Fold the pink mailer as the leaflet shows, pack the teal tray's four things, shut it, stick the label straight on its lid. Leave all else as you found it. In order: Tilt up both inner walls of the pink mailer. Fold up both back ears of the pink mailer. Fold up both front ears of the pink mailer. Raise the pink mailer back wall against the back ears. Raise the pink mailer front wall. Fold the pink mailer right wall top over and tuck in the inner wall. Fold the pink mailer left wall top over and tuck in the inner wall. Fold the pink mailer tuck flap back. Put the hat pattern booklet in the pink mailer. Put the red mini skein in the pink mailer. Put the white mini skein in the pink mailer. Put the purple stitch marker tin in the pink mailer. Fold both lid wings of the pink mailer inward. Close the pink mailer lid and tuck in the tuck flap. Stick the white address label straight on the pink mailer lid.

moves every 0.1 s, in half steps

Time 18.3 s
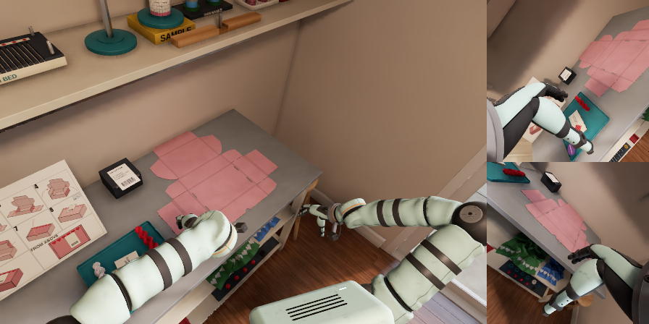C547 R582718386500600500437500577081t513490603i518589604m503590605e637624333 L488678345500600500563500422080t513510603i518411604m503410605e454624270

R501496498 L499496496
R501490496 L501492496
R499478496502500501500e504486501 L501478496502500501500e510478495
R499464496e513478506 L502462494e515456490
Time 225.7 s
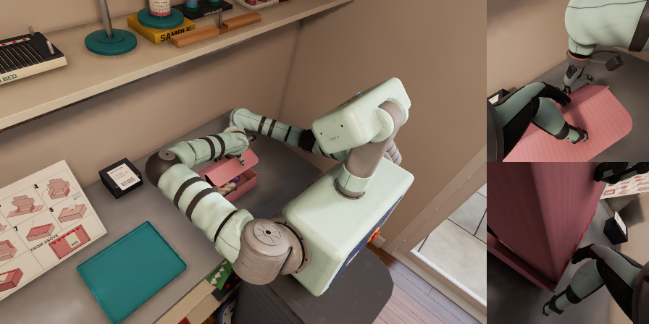C547 R508738478515596524421526444081t512490603i518589604m504589605e585686455 L515708446541591507567476430059t513497605i517426606m504424605e469642369

Lt500500499
Lt500497500i500501500m500501500
Lt500496500i500502500
Lt500498500i500501500
Lt499500500
Ri500499500 Lt500501500i500499500m500501500
Lt500502500i500498500
Ri500498500
Ri501498500
Ri501497501
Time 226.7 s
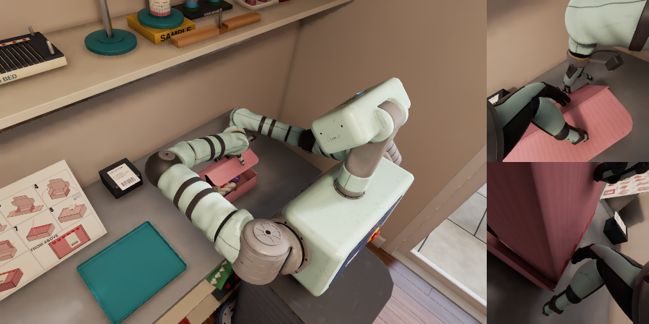C547 R508738478515596524421526444081t512490603i517587604m504589605e585686455 L515708446541591507567476430059t513497605i517425606m504424605e469642369

Ri500495502 Lt500501500m499500500
Ri500493502
hold
hold
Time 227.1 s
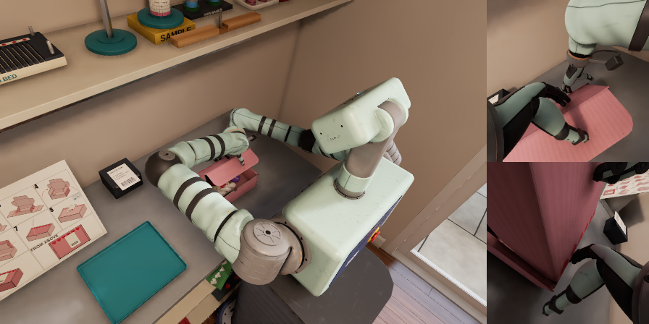C547 R508737478515596524421526444081t512490603i518581606m504589605e585686455 L515708446541591507567476430060t513498605i517425606m503424605e469642369

Ri500498500 Lt500499500
Ri500498501 Li500501500m500501500
Ri500497501 Lt500498500
Lt500499500
Ri500499500
Ri500501499 Lt500501500i500499500
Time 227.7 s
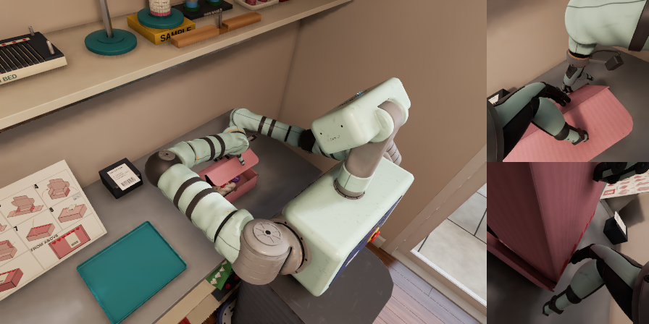C547 R508737478515596524421526444081t512490603i517578607m504589605e585686455 L515708446541591507567476430059t513497605i517426606m503424605e469642369

hold
hold
Ri500502500 Lm501500500
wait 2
Ri500499500 Lt500498500
Li500501500m499500500
hold
Ri500499501 Lm499501500
Ri500498501 Lt499500500
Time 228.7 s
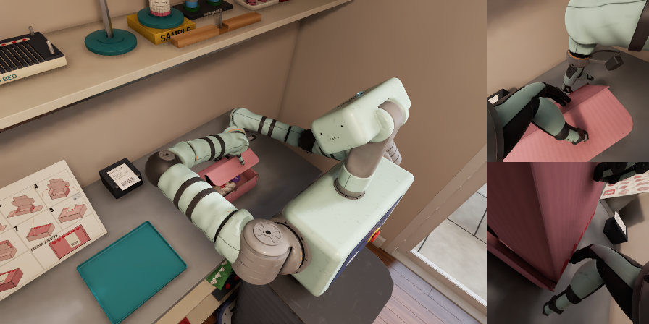C547 R508737478515596524421526444081t512490603i517579606m504589605e585686455 L515708446541591507567476430059t513497605i517426606m503424605e469642369

Ri500499500
Ri500500499 Lm500501500
Ri500502499
Ri500502500
Ri500505500 Li500499500
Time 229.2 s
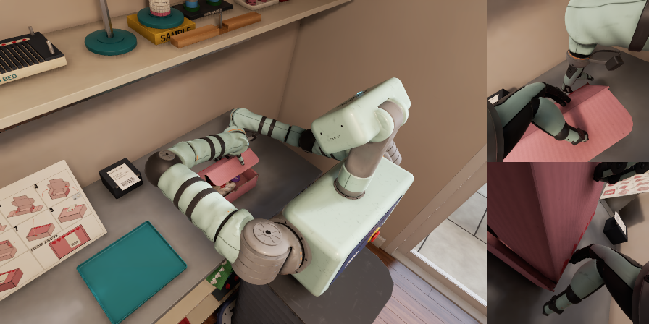C547 R508737478515596524421526444081t512490603i517580606m504589605e585686455 L515708446541591507567476430060t513497605i517426606m503424605e469642369

Ri501509498
Ri501509498
hold
Lt500501500
hold
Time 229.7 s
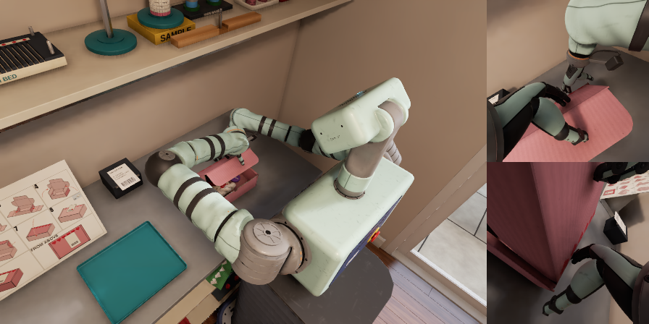C547 R508737478515596524421526444081t512490603i518590604m504589605e585686455 L515708446541591507567476430059t513497605i517426606m503424605e469642369

hold
hold
Lt500498500i500501500m500501500
Li500502500
Lt500497500m500502500
Lt500499500i500501500
Lm500501500
Ri500499500 Li500499500
Lt499500500
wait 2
Ri500501500
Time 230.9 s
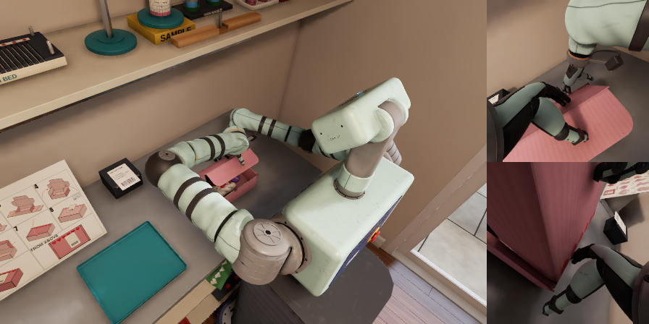C547 R508738478515596524421526444081t512490603i518588604m504589605e585686455 L515708446541591507567476430059t513497605i517426606m503424605e469642369

hold
hold
Lt500501500
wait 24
R503496497 L503516494510502510500
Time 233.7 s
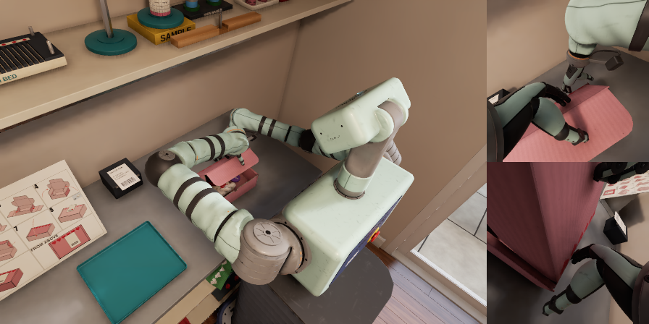C547 R508737478515596524421526444081t512490603i518589604m504589605e585686455 L515708446541591507567476430060t513498605i517426606m503424605e469642369

R504496496 L504532493520502519500
R504496496500502500500 L504530493520502519500t499499500i500498500m500499500
R504498496 L503524494518500516500
L500520497515500514500t498497500
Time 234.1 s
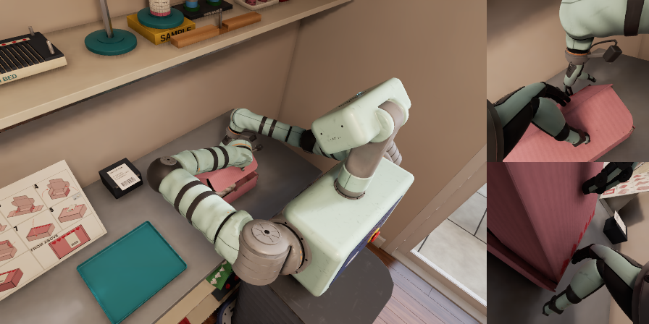C547 R508737478515596524421526445081t512490603i517590604m504589605e586686455 L516715445529594520568494427063t514500604i517425606m503424605e469648369

L497518500512500511500t498496500
L497518503509500508500
Ri502499500 L497518503507500507500t498495500
L496518502507500507500t498494500
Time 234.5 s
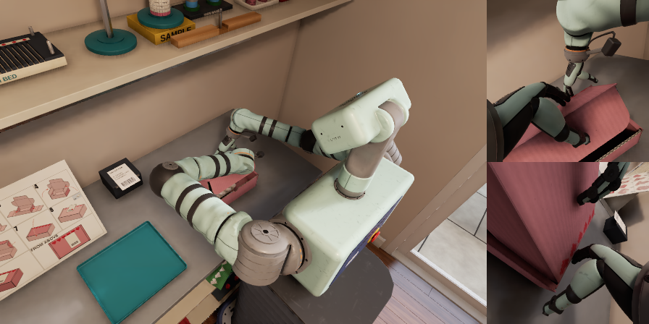C547 R508737478515596524421526445081t512490603i517590604m504589605e586686455 L515718446524594525568503427064t514501604i517424606m503424605e470652369

L497518500507500507500
Ri502501500 L500518497510500510500t497493501
L503518494513498512500e509526503
Ri502501500 L505520491516498515500t497493501
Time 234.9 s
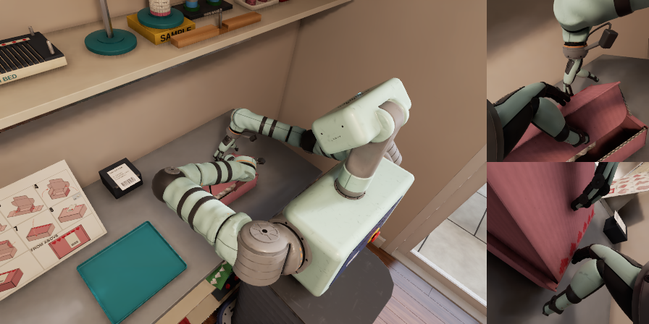C547 R509738478515596524420526445081t512490603i517589604m504589605e586686455 L515722446518593531567511427064t513500604i517424606m504423605e471657369

L505522491518500516500e511550491
L507522490518500516500e509564481
Ri502500500 L507518490516500515500t498492501e512566478
L507518490515500514500t498493500e512558481
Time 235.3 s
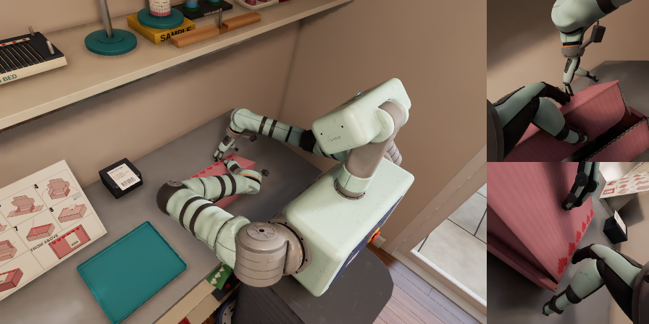C547 R508738478515596524420526445081t512490603i517589604m504589605e586686455 L516727445506590543565529430063t512498605i517424606m504422605e473669366

R501496496i503500500 L505518491513500512500m500503501e512546484
L504512493510500507500
Lm499505501
L499502499501500501500t499495500
